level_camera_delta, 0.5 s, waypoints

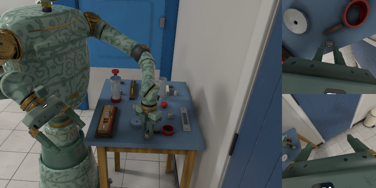R -194 450 514, 72 63 -28, -36 0 -93, 110. L 51 673 816, 0 100 0, 76 0 -64, 30. Base. Camera 717, 2 51 86, 100 -3 0

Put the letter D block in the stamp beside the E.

R500500500500500500500 L501518500500500500500 B500500500
